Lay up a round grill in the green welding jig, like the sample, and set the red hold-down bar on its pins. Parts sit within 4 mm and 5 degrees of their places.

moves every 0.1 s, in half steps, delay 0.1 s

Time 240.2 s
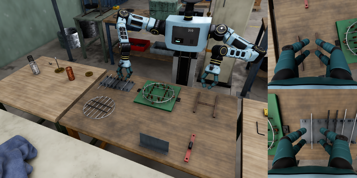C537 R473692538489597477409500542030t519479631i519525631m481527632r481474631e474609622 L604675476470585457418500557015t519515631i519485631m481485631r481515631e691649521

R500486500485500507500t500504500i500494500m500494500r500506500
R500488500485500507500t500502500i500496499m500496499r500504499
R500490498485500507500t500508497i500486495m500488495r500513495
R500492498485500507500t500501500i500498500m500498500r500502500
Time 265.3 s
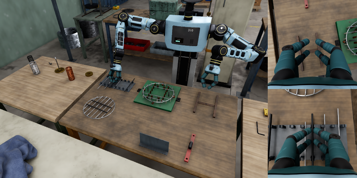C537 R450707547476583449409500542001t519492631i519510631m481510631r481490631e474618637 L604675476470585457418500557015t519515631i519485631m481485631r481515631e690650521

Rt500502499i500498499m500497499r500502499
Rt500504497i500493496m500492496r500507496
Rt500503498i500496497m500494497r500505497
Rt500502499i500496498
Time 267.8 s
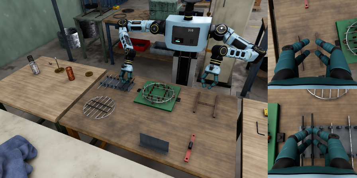C537 R472704537476583449409500542000t519494631i519508630m481509631r481491631e473631636 L604675476470585457418500557015t519515631i519485631m481485631r481515631e690650521

R503512503
hold
hold
hold
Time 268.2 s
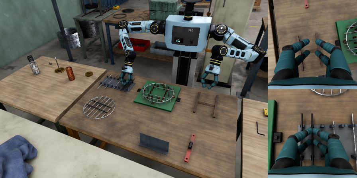C537 R472707537476583449409500542000t519494631i519508630m481509631r481491631e473634635 L604675476470585457418500557015t519515631i519485631m481485631r481515631e690650521

Rt500499500i500499500m500498499r500502499
Rt500494500i500505500m500502500r500497500
Rt500491500i500507500m500505500r500494500
Rt500492500i500507500m500506500r500494500
Rr500496500
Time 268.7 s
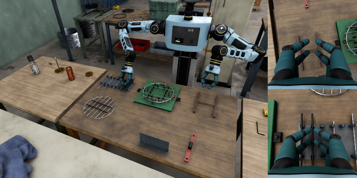C537 R473707537476583449409500542008t519488631i519512631m481512631r481487631e473634635 L604675476470585457418500557015t519515631i519485631m481485631r481515631e690650521

Rm500502500
hold
R500496502
R500486502
R500470502
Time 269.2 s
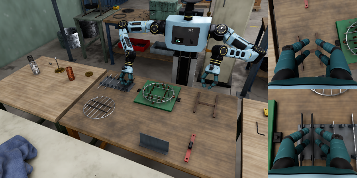C537 R472706537476583449409500542014t519485631i519515631m481515631r481485631e473634635 L604675476470585457418500557015t519515631i519485631m481485631r481515631e690650521

R502452502
R502438502
R502434502
R500440502
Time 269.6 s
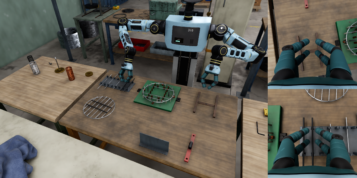C537 R472698537476583449409500542014t519485631i519515631m481515631r481485631e473628636 L604675476470585457418500557015t519515631i519485631m481485631r481515631e690650521

R502462502
hold
hold
hold
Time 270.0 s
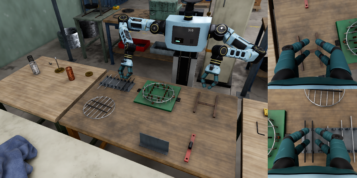C537 R473692537476583449409500542014t519485631i519515631m481515631r481485631e474622637 L604675476470585457418500557015t519515631i519485631m481485631r481515631e690650521

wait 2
Rt500498501i500503501m500502501r500498501
Rt500485504i500515504m500515504r500485504
Rt500470504i500533504m500533504r500467504
Rt500459500i500543500m500543500r500457500
Rt500466496i500537496m500538496r500462496
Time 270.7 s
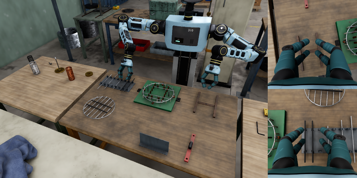C537 R473692537476583449409500542056t519463635i519536635m481535636r481465636e474623637 L604675476470585457418500557015t519515631i519485631m481485631r481515631e690650521

R500498502t500478496i500523496
Ri500511497m500511497r500489497
hold
hold
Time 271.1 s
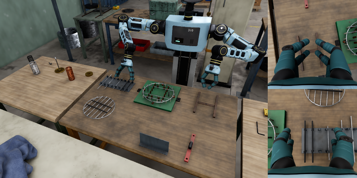C537 R472692537476583449409500542112t519434631i519565631m481566631r481435631e474622637 L604675476470585457418500557015t519515631i519485631m481485631r481515631e690650521

R498490502t500512500i500488500m500489500r500511500
R499482504502500500500i500488500e502484500
R497478505504500499500t500510499i500489499m500490499r500511499
R497476505507500496500t500510499i500490499m500491499r500510499
R493468506509500496500t500511498i500489497m500490499r500511499
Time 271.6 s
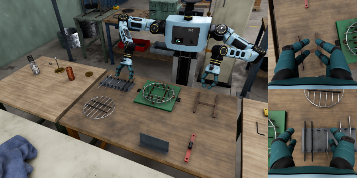C537 R472689537476583450409500542092t519446631i519554631m481555632r481445631e474620637 L604675476470585457418500557015t519515631i519485631m481485631r481515631e690650521

R489460507511500495500t500512492i500488491m500489495r500512493
R490456509513500495500t500515485i500484485m500488489r500513487
R488454509515500493500t500515484i500484484m500482483r500517483
R484456512515500493500t500512487i500487487m500485485r500514486
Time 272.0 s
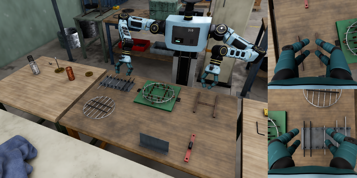C537 R470683538479587456409500542061t519462623i519539624m481542627r481459626e474619637 L604675476470585457418500557015t519515631i519485631m481485631r481515631e690650521

R479460517517500492500t500509491i500491490m500489488r500510489
R474464522517500492500t500508495i500492494m500492492r500508493e498510498
R470470523517500492500t500510498i500491497m500492495r500508496e497510497
R471484525519500492500t500505500i500490499m500491498r500510498e496504493
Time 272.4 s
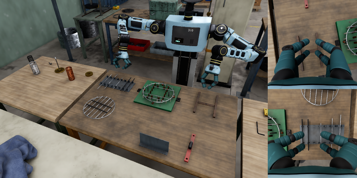C537 R467676540483592464409500542033t519476609i519525610m481526611r481474611e474620637 L604675476470585457418500557015t519515631i519485631m481485631r481515631e690650521

R475504524519500492500t500505500i500495500m500495499r500505499e497494486
R480524521519498492500t500503500i500496500m500495500r500505500e498484482
R484538518517498494500t500501499i500499499m500498499r500501499
R486546518517500494500t500504498i500493497m500493497r500507497
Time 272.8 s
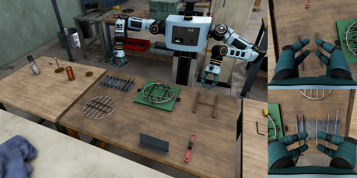C537 R462676544489596475409500542017t519483609i519517609m481519609r481482609e473620635 L604675476470585457418500557015t519515631i519485631m481485631r481515631e690650521

R487550515517500492500t500501499i500498499m500498499r500502499
R491552514517500492500t500504498i500495497m500495497r500505497
R494554512517500492500t500499502i500502502m500500502r500499502
R496554509515500495500t500499502m500501502
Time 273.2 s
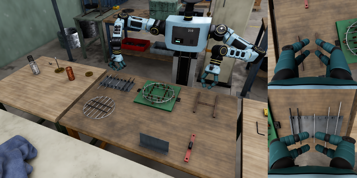C537 R459685547494599485409500541011t519486607i519513607m481514607r481486607e473615630 L604675476470585457418500557015t519515631i519485631m481485631r481515631e690650521

R495552507515500495500
R497546507511500495500
R497542507509500496500
R499538506507500496500
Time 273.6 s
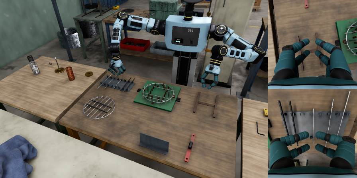C537 R458695549498600495409500542014t519485609i519515609m481515609r481485609e473612622 L604675476470585457418500557015t519515631i519485631m481485631r481515631e690650521

R499536506505500497500
R499530504504500499500
R501522504
R501516504
